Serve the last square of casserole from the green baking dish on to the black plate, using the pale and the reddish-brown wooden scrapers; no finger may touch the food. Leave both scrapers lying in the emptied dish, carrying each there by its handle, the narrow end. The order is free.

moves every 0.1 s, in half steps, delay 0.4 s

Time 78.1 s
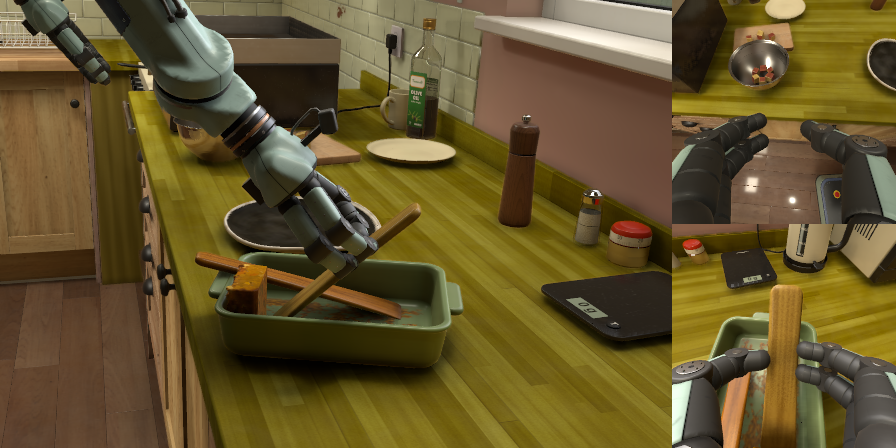C519 R512585472571571497495501400030t500472659i515524660m485525660e402472483 L389565643557579524539500408042t500533677i515469678m485468678e298461573

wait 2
R496502500
R493502499
R491502500
R491502500
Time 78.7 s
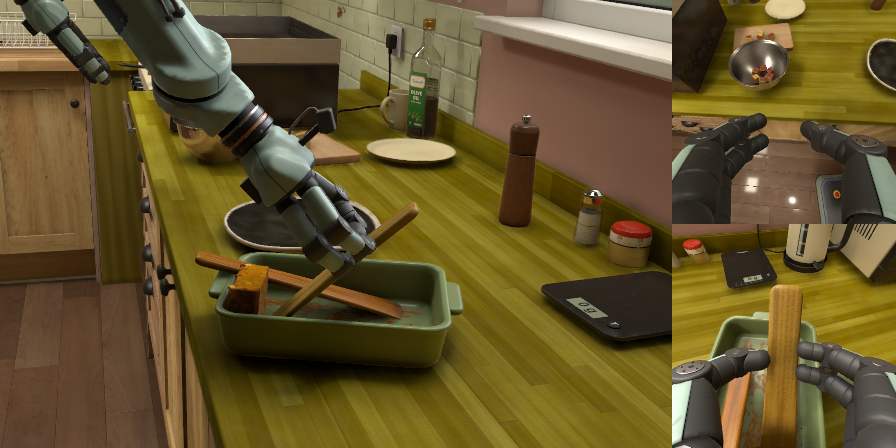C519 R512585472571571497495501400030t500472659i515524660m485525660e401472484 L389565643557579524539500408042t500533677i515469678m485468678e298461573

R493502499
hold
hold
R500502500501502502500
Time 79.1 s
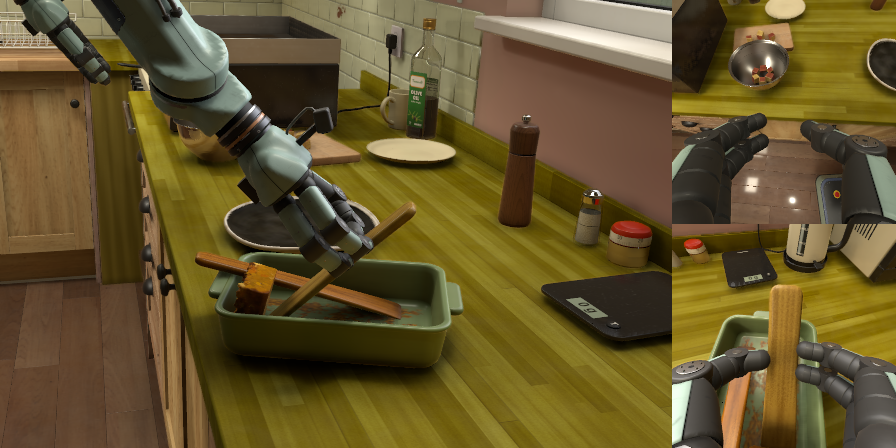C519 R511585473571571497495501400030t500472659i515524660m485525660e401472484 L389565643557579524539500408042t500533677i515469678m485468678e298461573

R502504499502500503500
R506508499501500506500
R509510500500500509500
R509512500500500512500
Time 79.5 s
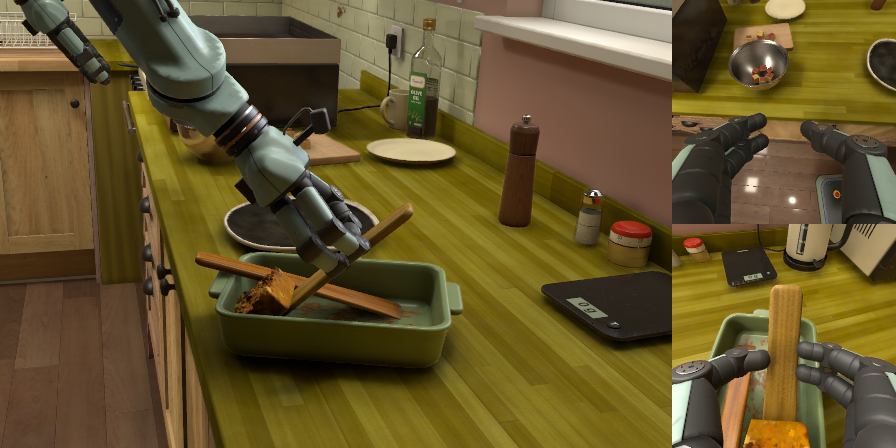C519 R510585473570571497494501400030t500472659i515524660m485525660e400472484 L389565643557579524539500408042t500533677i515469678m485468678e298461573

R509514500502500512500
R511514499502500512500
R511514499501500513500
R509516500502500515500
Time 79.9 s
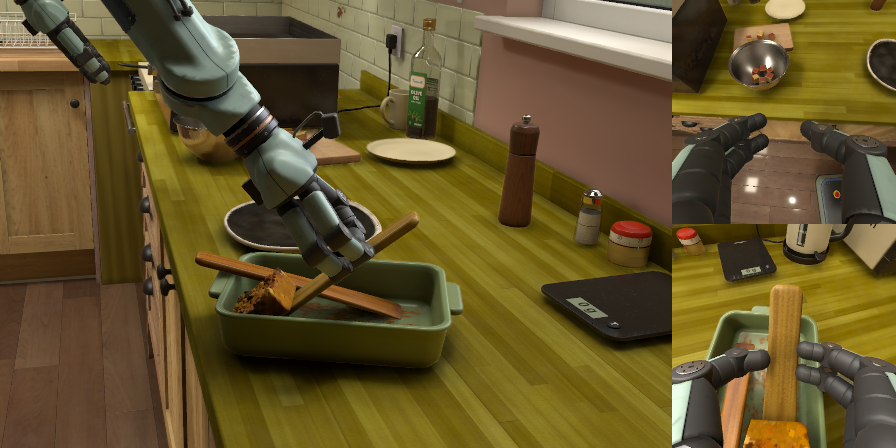C519 R512587473566575497494501400030t500472659i515524660m485525660e403471480 L389565643557579524539500408042t500533677i515469678m485468678e298461573

R507516501502500515500e534504446
R506514499502500512500
R506514499502500512500
R503514501502500512500
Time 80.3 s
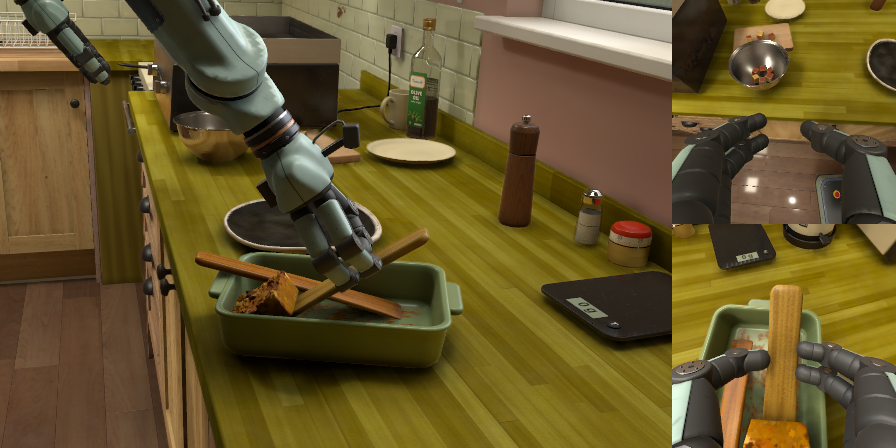C519 R513590472559580497494501400030t500472659i515524660m485525660e409471471 L389565643557579524539500408042t500533677i515469678m485468678e298461573

R502514499502500512500
R502512499501500511500
R499512498501500511500
R498510501501500511500
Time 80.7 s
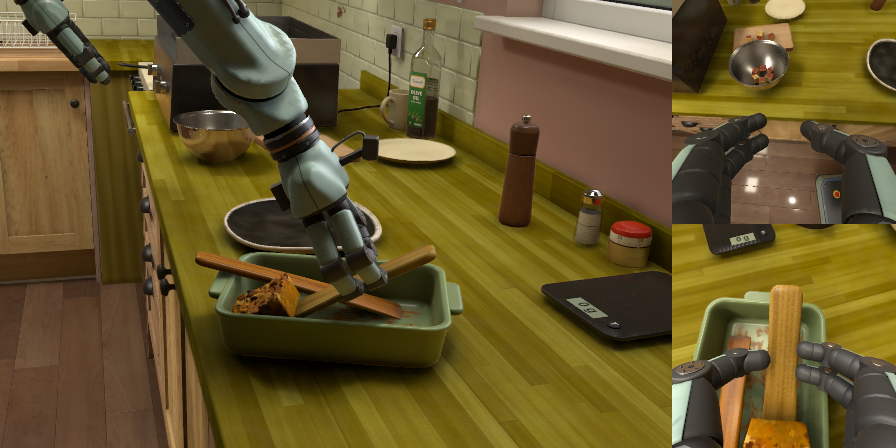C519 R515594472550587498494501400030t500472659i515524660m485525660e416472462 L389565643557579524539500408042t500533677i515469678m485468678e298461573

R497508499502500508500
R497506499501500506500
R498504501
hold
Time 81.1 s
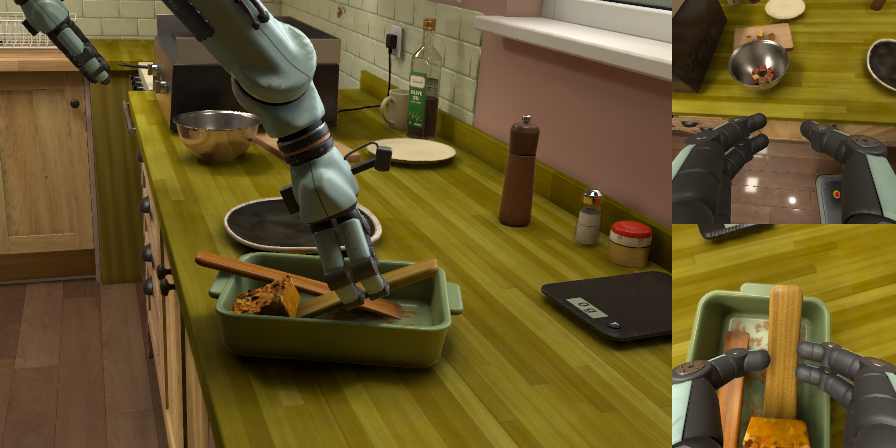C519 R515597472542591498493501400029t500472659i515524660m485525660e421475457 L389565643557579524539500408042t500533677i515469678m485468678e298461573

R498500501
hold
hold
R500498500501500502500
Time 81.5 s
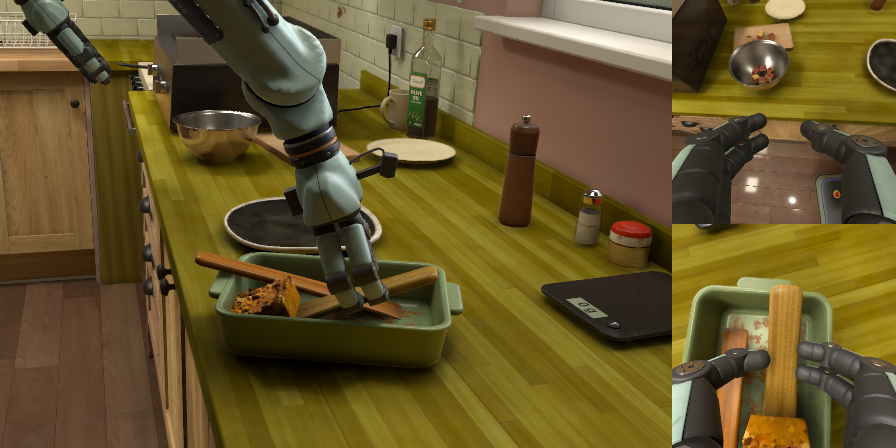C519 R515598472539592498494501400029t500472659i515524660m485525660e423476455 L389565643557579524539500408042t500533677i515469678m485468678e298461573

R500496500500500504500
R502496499500500509500
R504494500501500513500
R506494499501500518500
R508496498503500521500
R509498500504500523500
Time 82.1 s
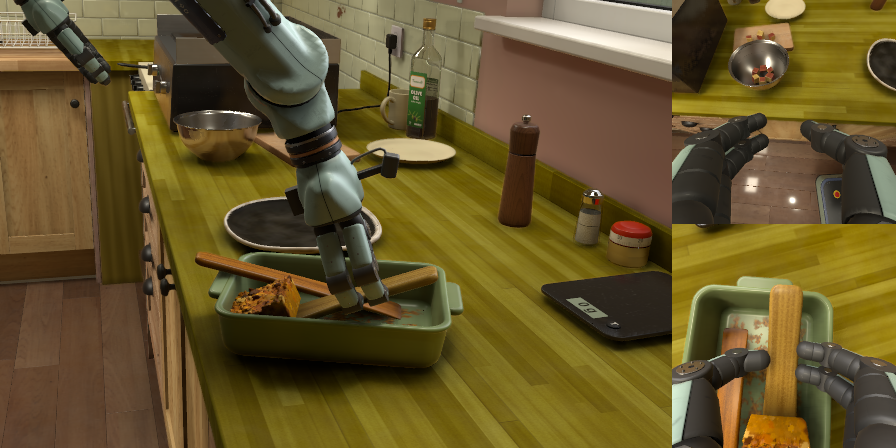C519 R515598472538593499494501400029t500472659i515524660m485525660e423476454 L389565643557579524539500408042t500533677i515469678m485468678e298461573

R509500500501500522500
R507500501501500522500
R505500502502500524500
R504500500502500524500
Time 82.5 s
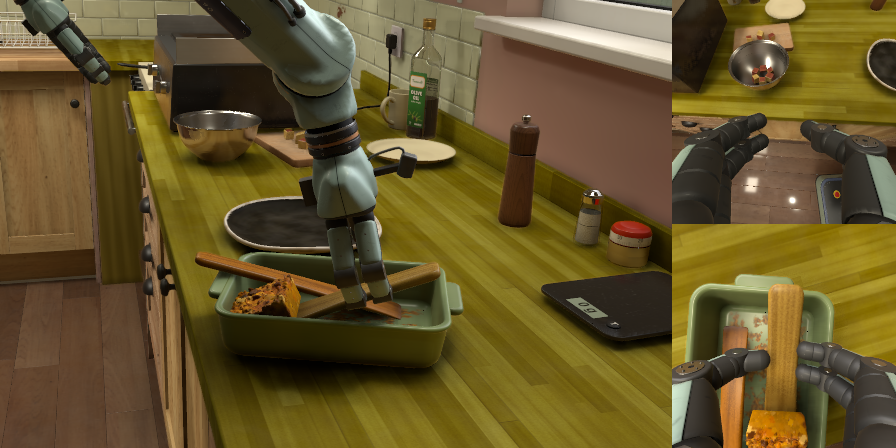C519 R516597472527596499493501400030t500472659i515524659m485525661e428479452 L389565643557579524539500408042t500533677i515469678m485468678e298461573

R503500498502500524500
R502498499502500524500
R502498499501500522500
R502494499501500522500
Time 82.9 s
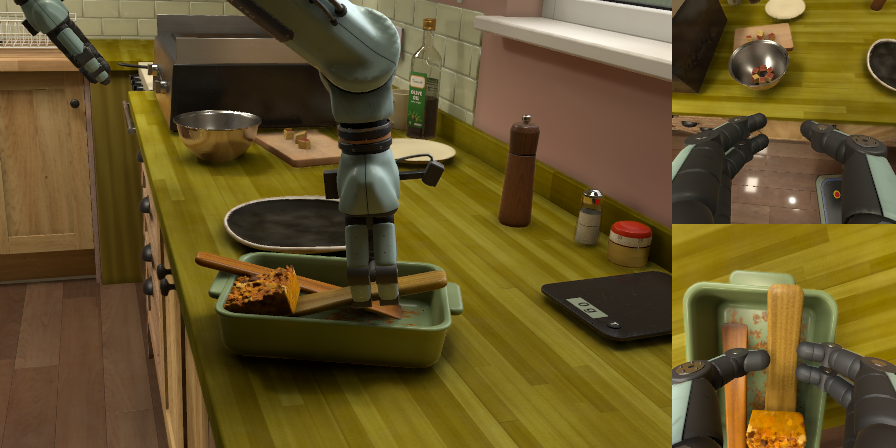C519 R517597472511599500493501400030t500472659i515524659m485525661e434485451 L389565643557579524539500408042t500533677i515469678m485468678e298461573

R503488501502500524500
R502480499502500524500t500516491i500491497
R500474500501500522500
R498468501502500520500
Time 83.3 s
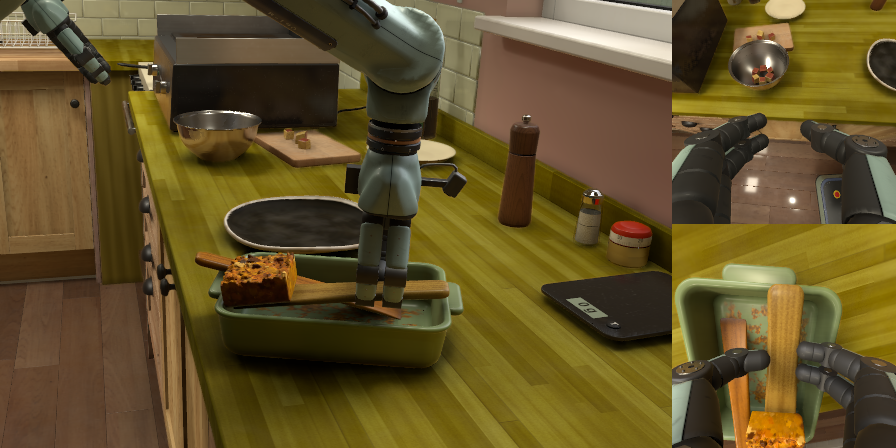C519 R517597472495600501493501400030t500472659i515524659m485525661e441493452 L389565643557579524539500408042t500533677i515469678m485468678e298461573

R497468502503500517500
R496474500501500513500
R497484499500500509500
hold
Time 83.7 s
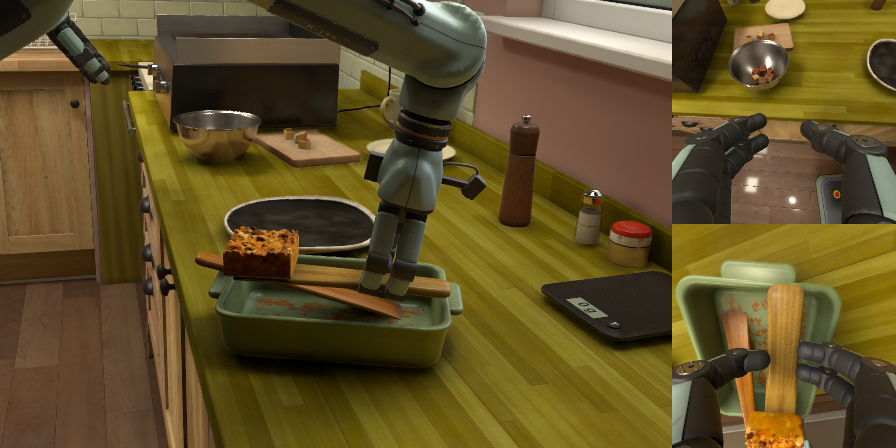C519 R518593472480598503493501400030t500472659i515524659m485525661e447502454 L389565643557579524539500408042t500533677i515469678m485468678e298461573

R499498498500500504500
hold
hold
R498498501
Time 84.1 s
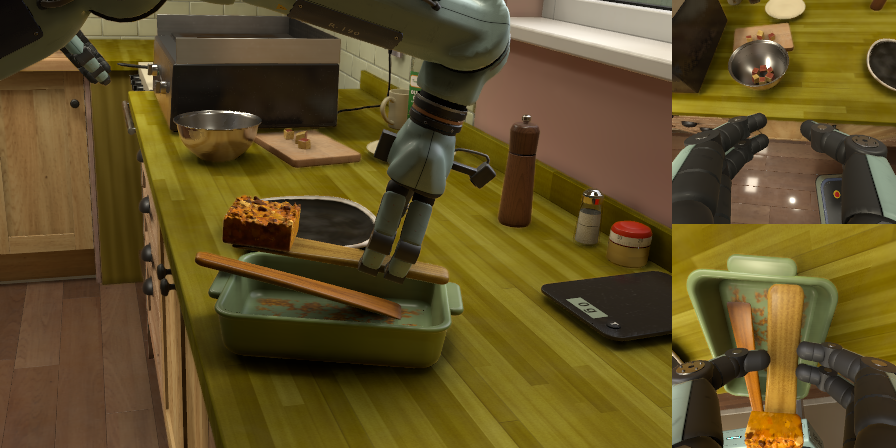C519 R517588472472596504493502400030t500472659i515524659m485525661e450507455 L389565643557579524539500408042t500533677i515469678m485468678e298461573

Ri500491498m500486492
hold
R497498499499500503500
hold
hold
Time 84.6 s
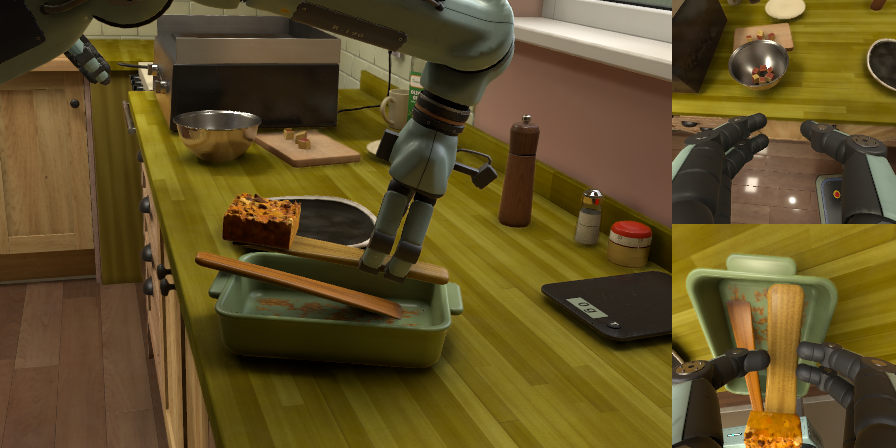C519 R517588472471595504493502400030t500472659i515524659m485525661e451508455 L389565643557579524539500408042t500533677i515469678m485468678e298461573

hold
R498498504501498502500
R498498508504494502500
R498498517504490502500
R498500522505486502500
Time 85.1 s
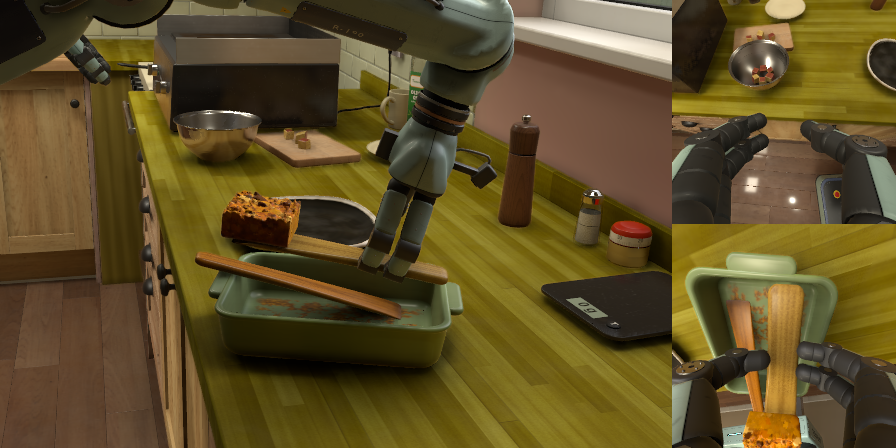C519 R517588472470595503493501400030t500472659i515524659m485525661e451508455 L389565643557579524539500408042t500533677i515469678m485468678e298461573

R497500531505480502500
R496498537505476502500i500492499m500485492
R494498542504472502500
R491498544502470503500
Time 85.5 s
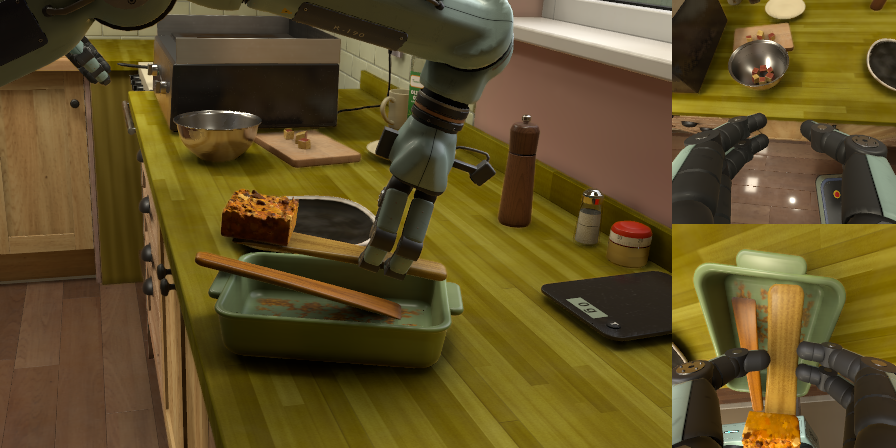C519 R517588474470595504497503400030t500472659i515524659m485525661e451508456 L389565643557579524539500408042t500533677i515469678m485468678e298461573

R487500546501470502500
R487500546501470502500
R484498548501468502500
R482500549499468503500
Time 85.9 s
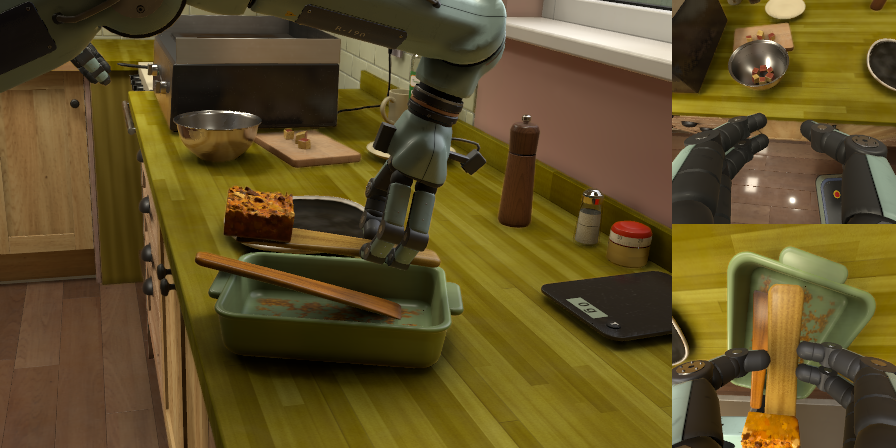C519 R516588483469595501517507402030t500472659i515524659m485525661e452511460 L389565643557579524539500408042t500533677i515469678m485468678e298461573

R478498551499468503500
R475498553499468503500
R472498552501466502500
R470498553500466500500
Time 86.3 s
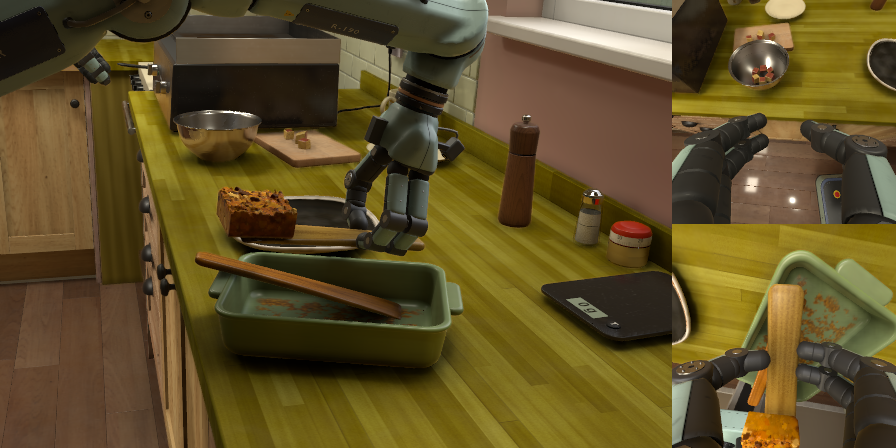C519 R513588493470595494540507408030t500472659i515524659m485525661e451512467 L389565643557579524539500408042t500533677i515469678m485468678e298461573

R468498553498466501500
R464498555498466501500
R464498555499464503500
R461498557499464503500
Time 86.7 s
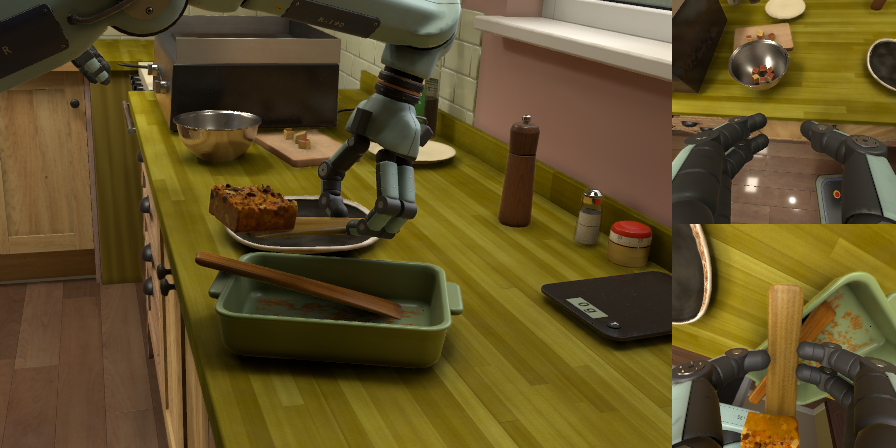C519 R508588504472595487561507421030t500472659i515524659m485526661e448512475 L389565643557579524539500408042t500533677i515469678m485468678e298461573

R459500558498464501500e475488525
R457498559498464501500e474486524
R457496559498462501500e473488529
R456498560498462501500e469490534
